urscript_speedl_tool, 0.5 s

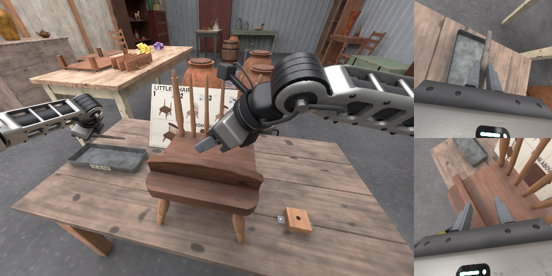R 1 224 278, -56 74 37, 53 -2 85, 46. L -477 372 496, -54 77 34, 15 -30 94, 14. Base. Head 5 38. Camera 1111, 0 62 79, 100 0 0

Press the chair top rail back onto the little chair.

speedl(in_tool([-0.018, -0.042, -0.029, 0.40, -0.04, -0.40]), a=5) # right
rq_move(149) # right
speedl(in_tool([0.000, 0.000, 0.000, 0.00, 0.00, 0.00]), a=5) # left
rq_move(255) # left
set_base([0.000, 0.000, 0.000])
set_head([0.00, 0.00])
